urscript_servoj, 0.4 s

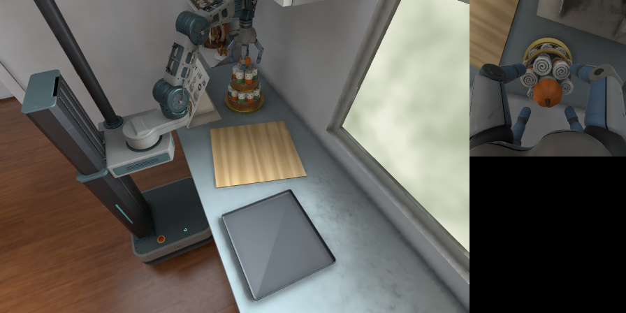R joints -9 -15 29 64 2 88 -38, 632 201 1078, 0 0 -100, 50 87 0, 111, tips 0 -65 157, 65 0 157, 0 65 157, -65 0 157. Torso joints 590. Base. Camera 177 -813 1683, 22 59 -78, 93 -37 -2
servoj([-0.1523, -0.2621, 0.4978, 1.1121, 0.0352, 1.5327, -0.6669])
rq_move(78)
set_thumb([0.000, -0.065, 0.157])
set_index([0.065, 0.000, 0.157])
set_middle([0.000, 0.065, 0.157])
set_ring([-0.065, 0.000, 0.157])
set_torso([0.590])
set_base([0.000, 0.000, 0.0000])

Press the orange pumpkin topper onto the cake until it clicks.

servoj([-0.1478, -0.2136, 0.5220, 0.9964, -0.0240, 1.6240, -0.6606])
rq_move(77)
set_thumb([0.000, -0.066, 0.157])
set_index([0.066, 0.000, 0.157])
set_middle([0.000, 0.066, 0.157])
set_ring([-0.066, 0.000, 0.157])
set_base([0.000, 0.000, 0.0004])
